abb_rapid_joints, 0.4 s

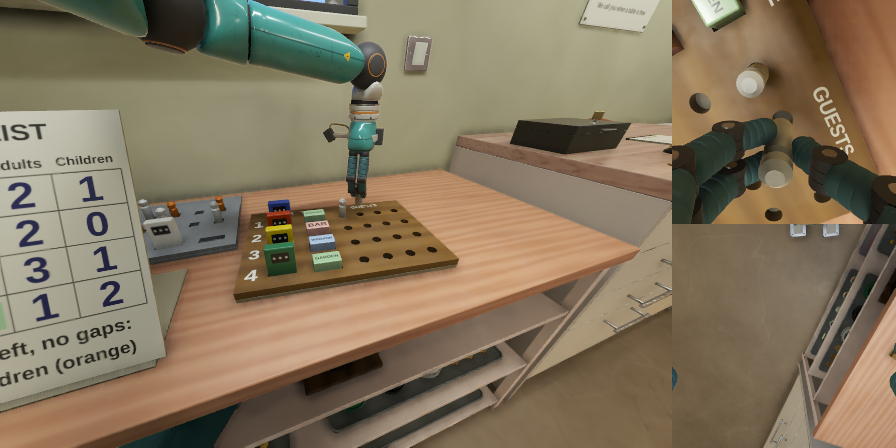R joints 126 72 -63 102 131 -116 -18, 319 -192 1294, 0 0 -100, 0 100 0, 126, tips 0 -75 146, 12 74 147, -12 74 147. L joints 72 61 -67 66 -92 81 48, 554 379 866, 0 0 -100, 88 48 0, 7, tips 0 12 145, 12 -12 146, -12 -12 147. Torso joints 482. Base. Head 46 30. Camera 171 65 1062, 60 62 -51, 72 -70 0
T_ROB_R: MoveAbsJ [125.6,71.7,-62.9,102.0,131.3,-116.0,-18.4], vmax, fine, tool0;
T_ROB_R: g_MoveTo 126.1;
T_ROB_R: Set_thumb [0.0,-74.9,145.6];
T_ROB_R: Set_index [11.5,73.6,146.7];
T_ROB_R: Set_middle [-11.5,73.6,146.7];
T_ROB_L: MoveAbsJ [72.3,60.8,-67.1,65.8,-92.2,80.7,48.3], vmax, fine, tool0;
T_ROB_L: g_MoveTo 7.0;
T_ROB_L: Set_thumb [0.0,11.9,144.9];
T_ROB_L: Set_index [11.5,-12.3,146.0];
T_ROB_L: Set_middle [-11.5,-12.1,146.6];
Set_torso [482.4];
Set_base [0.0,0.0,0.0];
Set_head [45.9,30.5];

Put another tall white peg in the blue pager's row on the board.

T_ROB_R: MoveAbsJ [125.5,71.7,-62.9,102.0,131.3,-116.0,-18.4], vmax, fine, tool0;
T_ROB_L: MoveAbsJ [71.1,59.0,-67.6,64.0,-93.1,78.5,47.6], vmax, fine, tool0;
T_ROB_L: g_MoveTo 0.0;
T_ROB_L: Set_thumb [0.0,2.0,140.9];
T_ROB_L: Set_index [11.5,-4.6,143.1];
T_ROB_L: Set_middle [-11.5,-3.1,142.6];
Set_base [-0.1,0.0,0.0];
